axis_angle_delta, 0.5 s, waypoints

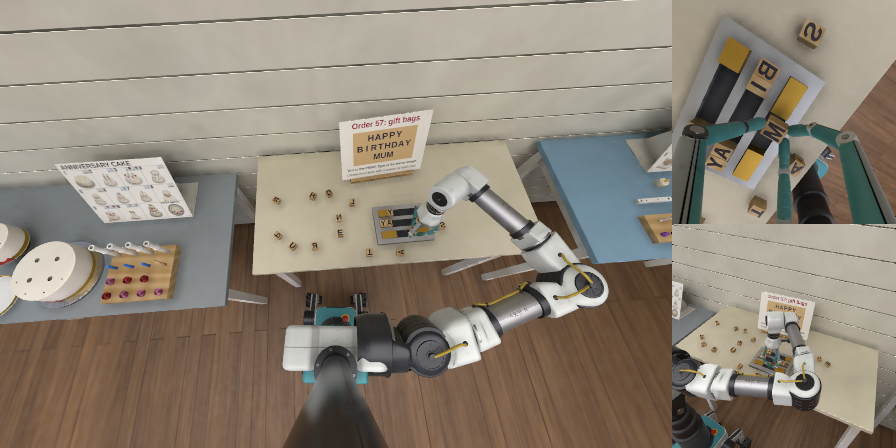R 413 -310 62, -6 0 -100, -99 -13 6, 24, tips 0 -33 200, 10 6 200, -9 6 201. Base. Camera 114 -9 921, 36 1 -93, 1 -100 -1

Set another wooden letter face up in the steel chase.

position: 0.0 0.3 -0.3; rotation: 0.24 0.70 -0.67 1.1; gripper: 0.9; thumb: 0.0 0.6 -0.1; index: -0.2 -0.4 -0.1; middle: 0.2 -0.5 -0.1
base: 0.0 0.0 0.0
